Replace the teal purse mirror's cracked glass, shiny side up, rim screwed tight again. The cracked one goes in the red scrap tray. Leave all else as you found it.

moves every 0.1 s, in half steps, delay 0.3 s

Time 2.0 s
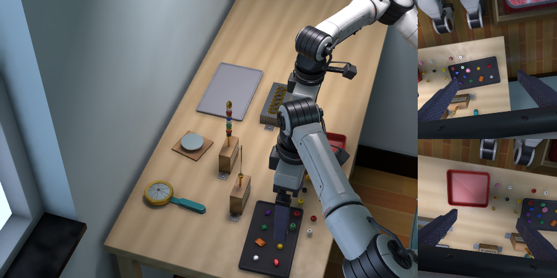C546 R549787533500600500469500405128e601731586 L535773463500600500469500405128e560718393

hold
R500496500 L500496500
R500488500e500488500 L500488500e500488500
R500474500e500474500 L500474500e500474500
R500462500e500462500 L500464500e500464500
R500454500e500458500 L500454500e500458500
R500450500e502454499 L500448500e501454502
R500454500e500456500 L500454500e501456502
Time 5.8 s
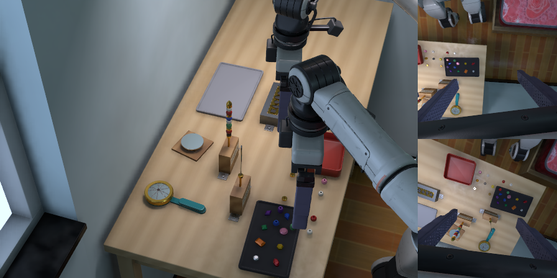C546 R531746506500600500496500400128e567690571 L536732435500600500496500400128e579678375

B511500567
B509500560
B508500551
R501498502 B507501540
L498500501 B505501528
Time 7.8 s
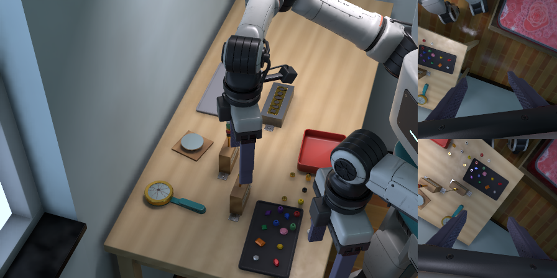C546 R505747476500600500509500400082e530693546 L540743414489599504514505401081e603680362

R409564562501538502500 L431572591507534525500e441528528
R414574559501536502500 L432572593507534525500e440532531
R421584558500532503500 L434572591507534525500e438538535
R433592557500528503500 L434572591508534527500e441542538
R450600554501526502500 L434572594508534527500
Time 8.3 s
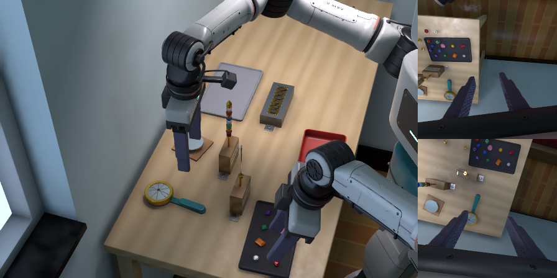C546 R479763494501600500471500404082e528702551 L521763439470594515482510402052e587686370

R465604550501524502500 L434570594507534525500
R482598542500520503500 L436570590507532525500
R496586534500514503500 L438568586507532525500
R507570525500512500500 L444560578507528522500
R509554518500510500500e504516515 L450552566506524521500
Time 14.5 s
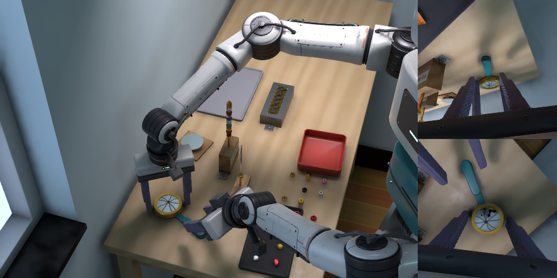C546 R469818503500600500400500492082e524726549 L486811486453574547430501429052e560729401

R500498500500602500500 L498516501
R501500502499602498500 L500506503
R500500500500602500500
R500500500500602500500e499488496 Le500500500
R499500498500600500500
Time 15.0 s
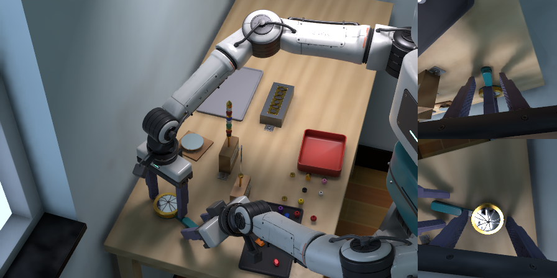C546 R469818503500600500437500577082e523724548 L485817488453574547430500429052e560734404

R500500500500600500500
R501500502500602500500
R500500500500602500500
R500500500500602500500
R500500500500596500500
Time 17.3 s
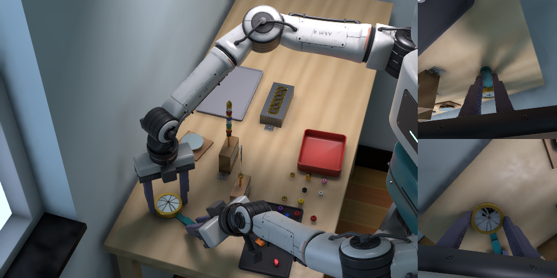C546 R469818503500600500594500534070e523720546 L484817488452574547430500429021e560733405

hold
R500500500500484500500
R500500500500464500500
R500500500500448500500
R500500500502438499500
R500500500500418500500
R500500500500400500500
R501500502500392500500
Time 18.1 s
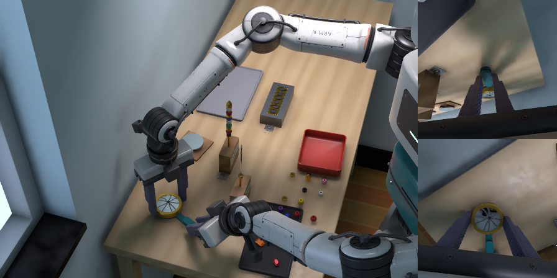C546 R468818503500600500576500565070e523721546 L485817488453574547430501429021e560733405

R501500502500390500500
R500500500500390500500
R500500500501390502500
R500500500501392502500
R500500500500392500500e500502500
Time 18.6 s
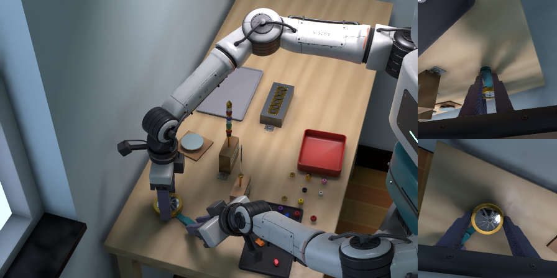C546 R469818503500600499486501599070e523724548 L485817488453574547430500429021e560733405

R500500500502390499500
R500500500501390502500
R500500500501390502500
R500500500500390500500
R500500500500390500500
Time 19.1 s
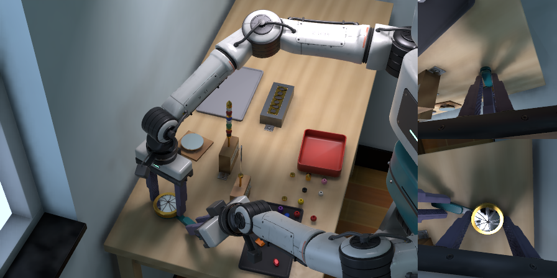C546 R469818503500600500408500539070e523725548 L485817488453574547430500429021e560733405

R500500500500390500500
R500500500500390500500e501500502
R500500500500390500500
R500500500500390500500
R500500500500392500500
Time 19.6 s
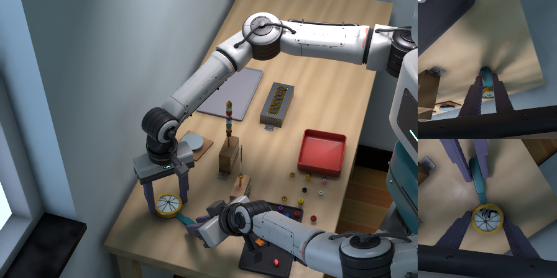C546 R469818503500600500419500441070e524726549 L485817488453574547430500429021e560733405

R500500500498396501500
R500500500498404501500
R500500500500426500500
R500500500500450500500e500498500
R500500500500474500500
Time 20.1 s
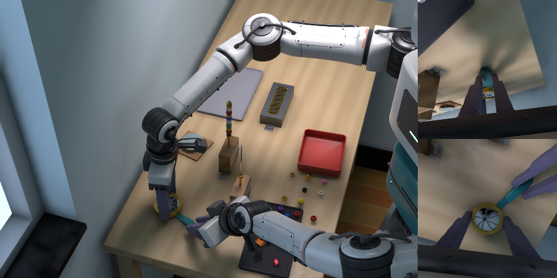C546 R469817503500600500505500400070e524728549 L485817488452574547430500429021e560733405

R500500500500490500500
hold
hold
R500500500500500500512
hold
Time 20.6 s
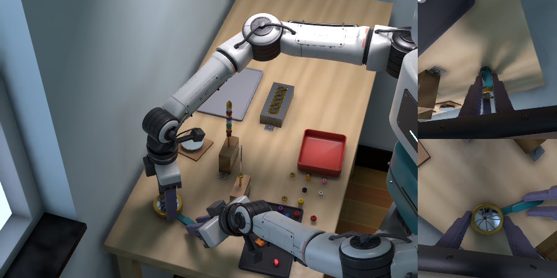C546 R469817503500600500529500404070e524728549 L485817488453574547430500429021e560733405

hold
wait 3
R500500500500506500500
R500500500500526500500
R500500500500552500500
R500500500500578500500
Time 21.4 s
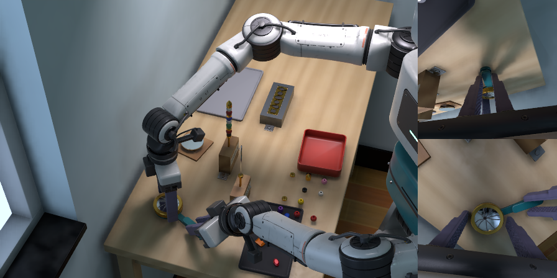C546 R469817503500600500529500404082e524728549 L485817488453574547430500429021e560733405

R500498500500596500500
R500498500498602501500e499490498 Le500500500
R500500500498604501500
R500500500500606500500
R500502500499606498500
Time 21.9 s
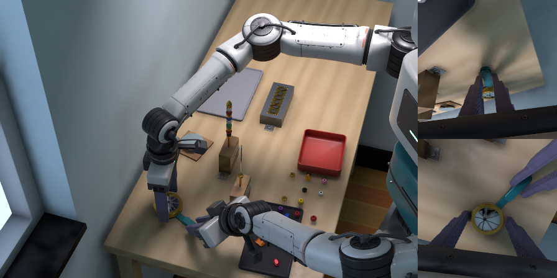C546 R469817503500600500464500407082e524727549 L485817488453574547430500429021e560733405

R500500500500604500500
R501500502500606500500
R500500500500606500500e499490498
R500500500500604500500
R499500498500604500500
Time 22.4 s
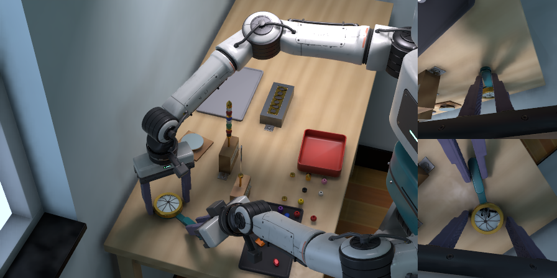C546 R469817503500600500402500479082e524726549 L485817488453574547430500429021e560733405

R500500500500606500500
R500500500500606500500
R500500500500606500500
R500500500500604500500e499488496 Le500500500
R500500500500604500500
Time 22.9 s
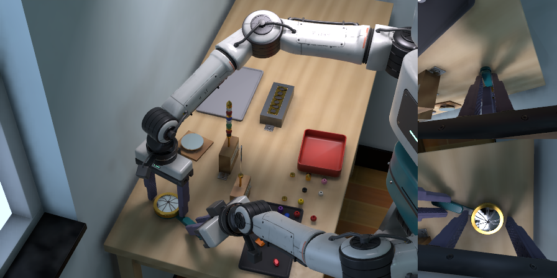C546 R469817503500600500430500571082e523724548 L485817488453574547430500429021e560733405

R500500500500606500500
R500500500500606500500
R500500500500600500500
R500500500500590500500
R500500500500570500500
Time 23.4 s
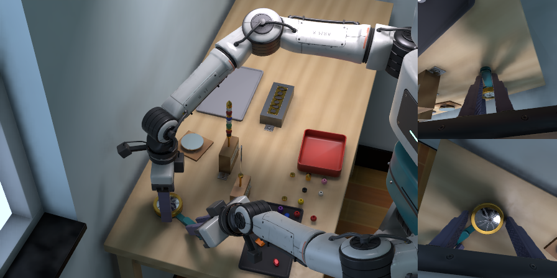C546 R469818503500600500521500598082e523722547 L485817488453574547430500429021e560733405

R500498500500548500500
R500500500500526500500
R500500500
hold
hold
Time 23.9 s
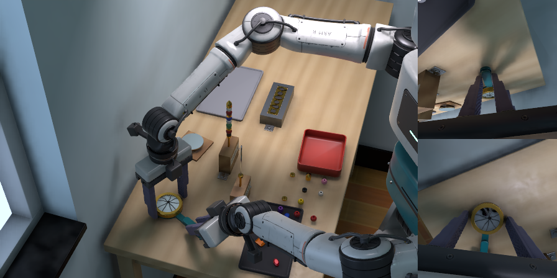C546 R469817503500600499577500564082e523721547 L485817488453574547430500429021e560733405

R500500500500498500460
R500500500500500500460
R500500500500500500460
hold
R500500500500500500490
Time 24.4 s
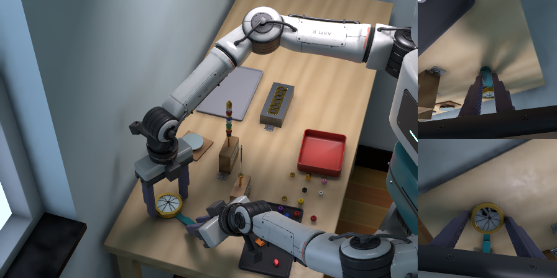C546 R469817503500600499578500563081e523721547 L485817488453574547430500429021e560733405

R500500500500500500490
R500500500500486500490
R500500500500462500500
R500500500500434500500
R500500500500412500500
R500500500501400502500e501498502
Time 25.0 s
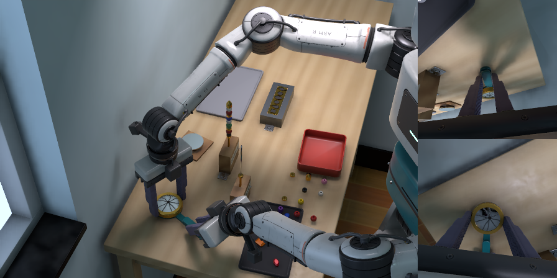C546 R469817503500600499573500569070e523722547 L485817488453574547430500429021e560733405

R500500500501396502500
R500500500500394500500
R500500500502394499500
R501500502500394500500
R501500502500394500500
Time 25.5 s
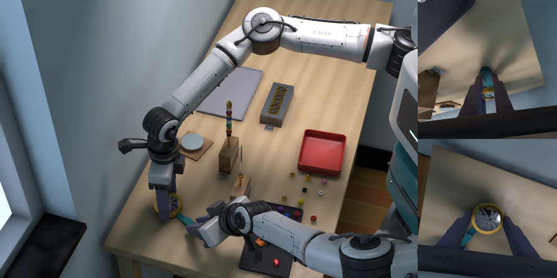C546 R469817503500600500494500600070e523723548 L485817488453574547430501429021e560733405

R500500500500394500500
R500500500500394500500
R500500500501396502500
R500500500501396502500e498496501
R500500500500394500500
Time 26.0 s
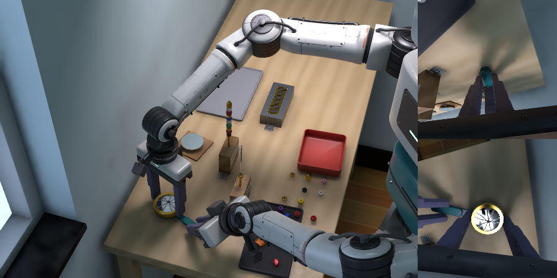C546 R469817503500600500413500549070e524725549 L485817488453574547430500429021e560733405

R500500500500394500500
R500500500500394500500
R500500500500394500500
R500500500500394500500
R500500500500394500500
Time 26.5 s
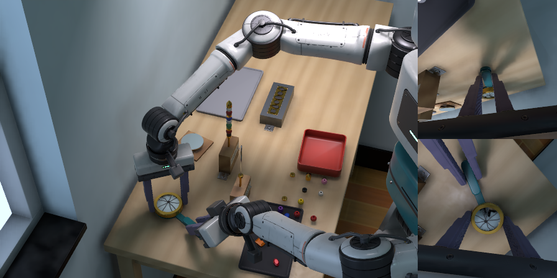C546 R469817503500600500412500453070e524726549 L485817488453574547430500429021e560733405

R500500500500398500500
R500500500500404500500
R500500500500418500500e501498502
R500500500500440500500
R500500500500464500500
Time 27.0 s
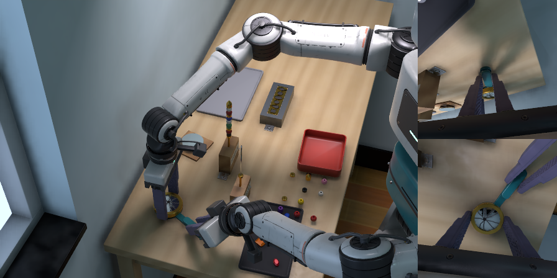C546 R469817503500600500489500401070e524728549 L485817488453574547430500429021e560733405

R500500500500484500500
hold
hold
R500500500500500500512
hold
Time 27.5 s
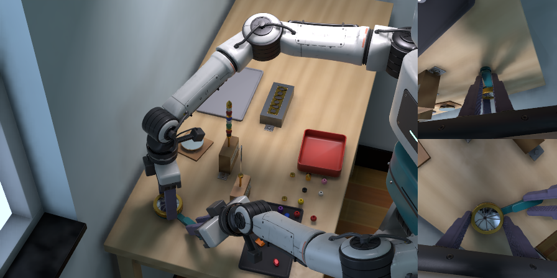C546 R469817503500600500529500404070e524728549 L485817488453574547430500429021e560733405

hold
hold
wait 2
R500500500500504500500
R500500500500526500500
R500500500500552500500
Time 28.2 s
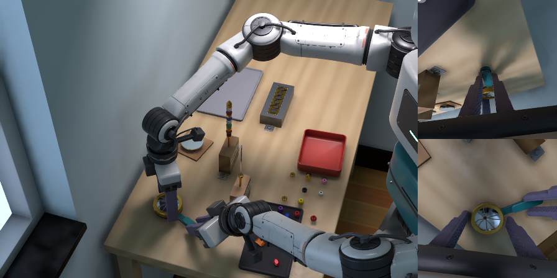C546 R469817503500600500529500404082e524728549 L485817488453574547430500429021e560733405

R500500500500578500500
R500500500498596501500
R500500500498604501500e500490500 Le500500500
R500498500500604500500
R499498498500604500500
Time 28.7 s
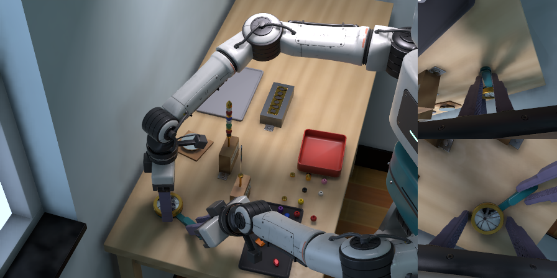C546 R469817503500600500483500401082e524727549 L485817488453574547430500429021e560733405

R500502500500606500500
R501502502499606498500
R500500500499606498500
R500500500500606500500
R500500500501604502500e499490498
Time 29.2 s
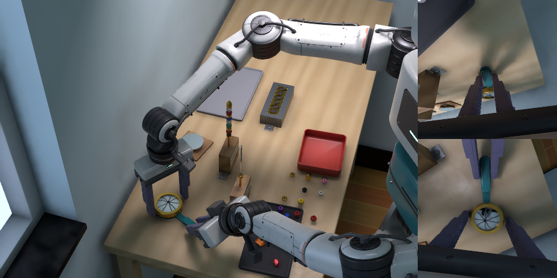C546 R469817503500600500408500460082e524726549 L485817488453574547430500429021e560733405

R500500500500604500500
R500498500500606500500
R500500500500606500500
R500500500500604500500
R500500500500604500500e502488496
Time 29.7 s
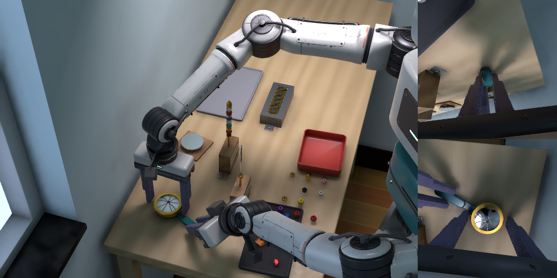C546 R469817503500600500417500555082e523725548 L485817488453574547430500429021e560733405

R500500500500606500500
R500500500500606500500
R500500500500604500500
R500500500500600500500
R500500500500592500500
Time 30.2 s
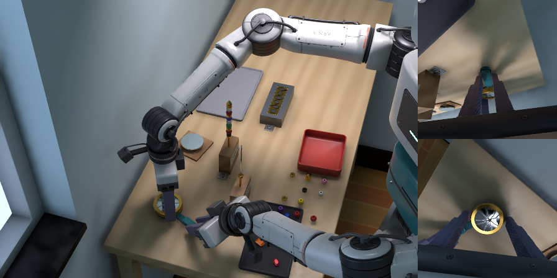C546 R469817503500600500502500600082e523723547 L485817488453574547430500429021e560733405

R500500500500570500500
R500500500500548500500
R500500500500526500500
hold
hold
